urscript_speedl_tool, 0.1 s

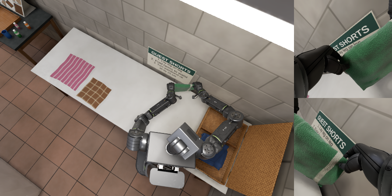R 451 1306 599, -12 90 41, -10 -42 90, 0, tips 11 34 103, 14 50 105, 6 37 53, -9 36 47, -18 35 43. L 255 1304 590, 9 90 42, -2 43 -90, 0, tips 19 -33 103, 13 -51 105, 5 -37 53, -8 -36 47, -18 -35 43. Base. Camera 1583, 3 94 34, 100 -3 0

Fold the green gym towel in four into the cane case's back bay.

speedl(in_tool([0.000, 0.000, 0.000, 0.00, 0.00, 0.00]), a=5) # right
rq_move(255) # right
set_thumb([0.000, 0.000, 0.000]) # right
set_index([0.000, 0.000, 0.000]) # right
set_middle([0.000, 0.000, 0.000]) # right
set_ring([0.000, 0.000, 0.000]) # right
set_little([0.000, 0.000, 0.000]) # right
speedl(in_tool([0.000, 0.000, 0.000, 0.00, 0.00, 0.00]), a=5) # left
rq_move(255) # left
set_thumb([0.000, 0.000, 0.000]) # left
set_index([0.000, 0.000, 0.000]) # left
set_middle([0.000, 0.000, 0.000]) # left
set_ring([0.000, 0.000, 0.000]) # left
set_little([0.000, 0.000, 0.000]) # left
set_base([-0.016, -0.074, -0.63])
